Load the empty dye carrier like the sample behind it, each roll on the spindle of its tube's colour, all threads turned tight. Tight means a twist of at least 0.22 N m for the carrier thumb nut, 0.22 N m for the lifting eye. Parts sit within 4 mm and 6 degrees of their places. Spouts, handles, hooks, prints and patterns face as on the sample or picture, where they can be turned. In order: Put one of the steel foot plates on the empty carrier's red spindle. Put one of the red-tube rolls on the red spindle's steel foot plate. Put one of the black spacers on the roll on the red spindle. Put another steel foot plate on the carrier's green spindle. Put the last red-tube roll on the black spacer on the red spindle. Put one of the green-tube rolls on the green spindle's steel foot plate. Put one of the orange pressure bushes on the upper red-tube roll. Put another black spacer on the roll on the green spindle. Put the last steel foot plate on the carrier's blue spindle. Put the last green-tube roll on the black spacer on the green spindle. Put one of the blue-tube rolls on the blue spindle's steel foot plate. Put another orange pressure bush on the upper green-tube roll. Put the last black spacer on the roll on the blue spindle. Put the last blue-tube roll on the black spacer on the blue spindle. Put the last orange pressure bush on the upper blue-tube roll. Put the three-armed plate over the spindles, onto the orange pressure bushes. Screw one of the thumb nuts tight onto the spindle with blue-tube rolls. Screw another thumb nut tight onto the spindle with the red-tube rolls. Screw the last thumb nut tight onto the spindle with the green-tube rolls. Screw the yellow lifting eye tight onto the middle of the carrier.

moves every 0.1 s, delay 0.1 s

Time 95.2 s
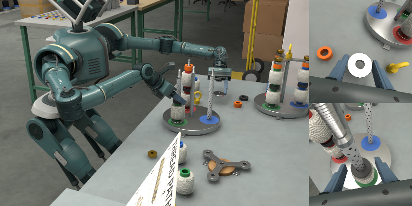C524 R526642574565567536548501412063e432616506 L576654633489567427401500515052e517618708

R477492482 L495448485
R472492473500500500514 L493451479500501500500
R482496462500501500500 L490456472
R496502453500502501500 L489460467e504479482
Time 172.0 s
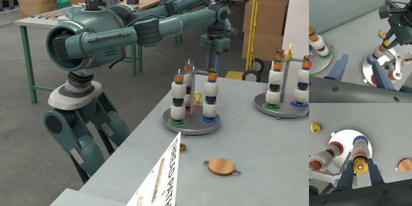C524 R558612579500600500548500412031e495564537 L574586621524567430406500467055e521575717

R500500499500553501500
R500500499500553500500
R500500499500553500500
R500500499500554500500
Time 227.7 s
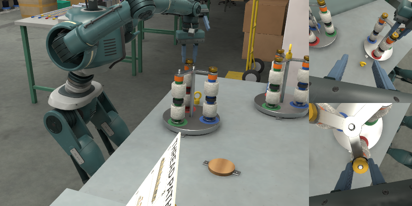C524 R537612605499600499400499490033e489542549 L557590659524567430406500467055e488582739

hold
R501499500500511500500
R501499500500522500500e496492506
R500499500500526499500
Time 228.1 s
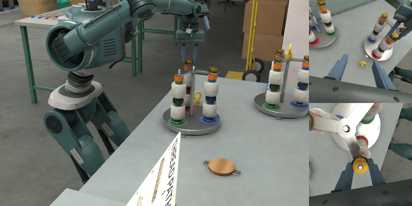C524 R537612605499600500400499504033e488541550 L557590659524567430406500467055e488582739

R501500500500524499500
R501500500500514500500
hold
hold
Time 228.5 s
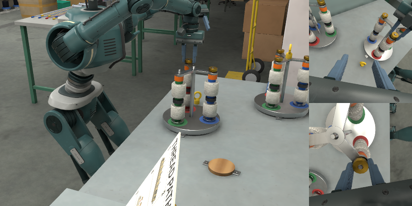C524 R537612605500600500405500530032e487539551 L557590659524567430406500467055e488582739

R501500500500501500521
hold
hold
hold
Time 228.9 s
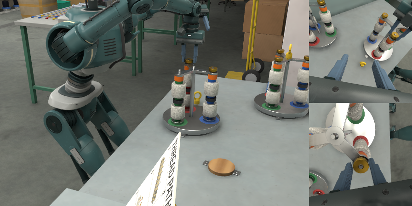C524 R537612605500600500405500531045e487539551 L557590659524567430406500467055e488582739

hold
hold
R500499500
R499492500
R499484499500499500500
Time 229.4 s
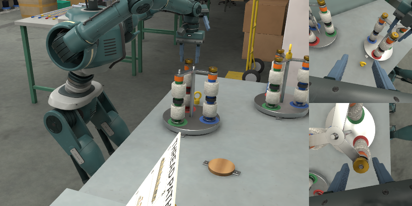C524 R537612605499600499405500531052e487539551 L557590659524567430406500467055e488582739

R498480491500495500500
R497480480500490500500
R495486465500485500500
R493493454500482500500
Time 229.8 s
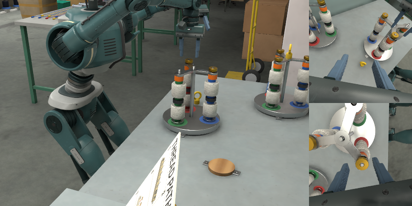C524 R536604598500600499402500521052e483536543 L557590659524567430406500467055e488582739

R492499449500481500500
R492504448500481500500
R492508449499481500500
R492512450499481501500
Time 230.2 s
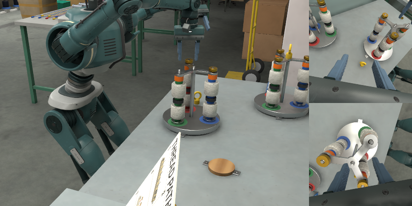C524 R533604576500600500400500492052e476537524 L557590659524567430406500467055e488582739

R493517451500481501500
R493520452500481500500
R493522452500481500500
R493521453499481500500
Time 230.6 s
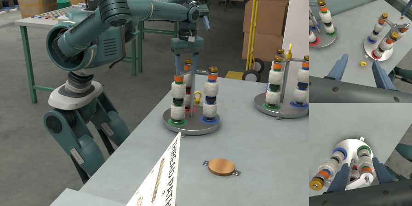C524 R530610557500600500406500467052e471543512 L557590659524567430406500467055e488582739

R493522453499481500500e481516474
R493522453499481500500e480515476
R492522452500481500500
R493521453500481500500
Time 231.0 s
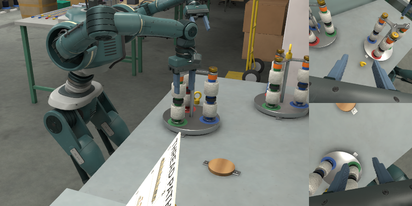C524 R526621534500600500421500438052e460553497 L557590659524567430406500467055e488582739

R493521453499481500500
R493521453499480500500
R493522454500480500500
R493522453500481500500
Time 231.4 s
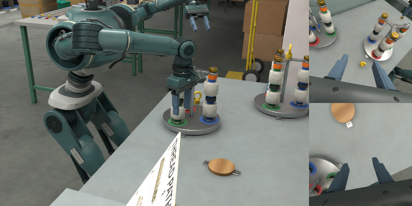C524 R523629516500600499440500420052e453559491 L557590659524567430406500467055e487582739

R493521453499481500500e486513491
R493521453499481500500e488511493
R493521454500481500500
R492522453500480500500
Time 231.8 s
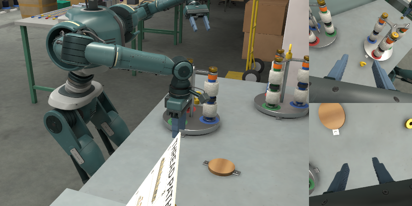C524 R519640493500600500468500405052e446567486 L557590659524567430406500467055e488582739

R493522452500480500500
R493521453499481500500
R493521454499481500500
R493521453499480500500
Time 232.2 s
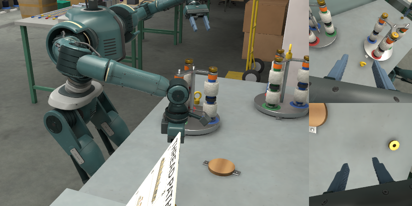C524 R516650472499600500497500400052e445574484 L557590659524567430406500467055e488582739

R493521454500480500500
R494520458500481500500
R495515468499484500500
R498509480499487499500
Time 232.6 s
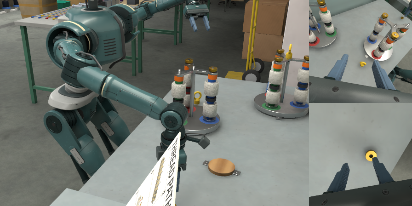C524 R513659453499600500525500403052e449581485 L557590659524567430406500467055e488582739

R499504490500492499500
hold
hold
hold
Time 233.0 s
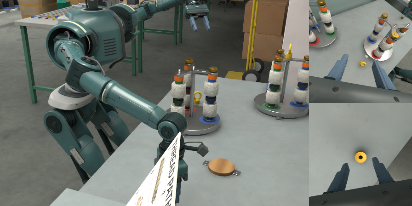C524 R512660449500600500534500406052e450583485 L557590659524567430406500467055e488582739

R500506499
R500513499499500501500
R500521500
R500525500
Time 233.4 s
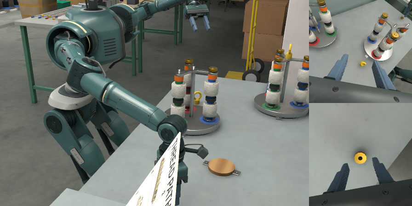C524 R512663449499600499534500406052e451584486 L557590659524567430406500467055e488582739

R500522500
R500515500500500500460
R500507500500500500460
R500502500500500500460
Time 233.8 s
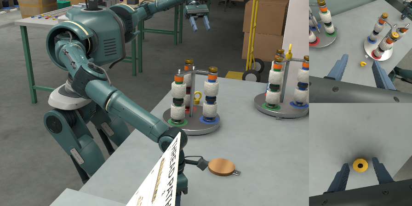C524 R512672449498600499534500406043e454589487 L557590659524567430406500467055e488582739

R500501500500500500461
hold
hold
R500499500
R500492500
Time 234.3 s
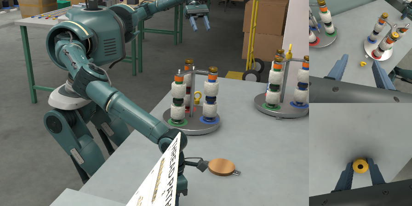C524 R512672449499600499534500406033e454589487 L557590659524567430406500467055e488582739

R500482501500499500500e496487497
R501470509500490500500e489478494
R502462520500480500500e481475493
R503464533501471500500e479476494
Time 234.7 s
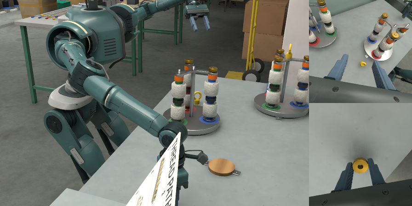C524 R513663452499600499544500410033e449581485 L557590659524567430406500467055e488582739

R504471542501465500500
R504475547501462501500
R505475547500462501500
R505475547500463500500
